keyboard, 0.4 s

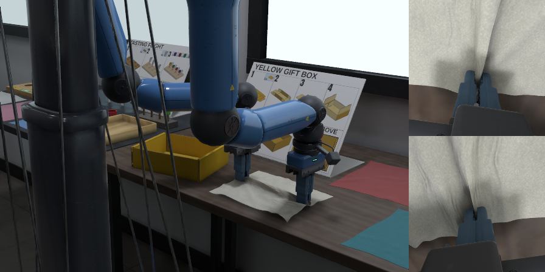R 250 535 1243, 0 100 0, 73 0 68, 3. L 107 534 1395, 1 100 0, -74 1 -68, 8. Base. Camera 553, 0 29 96, 100 -1 0

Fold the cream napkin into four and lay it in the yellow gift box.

R> r22 x3 L> a1 r22 w1 x4
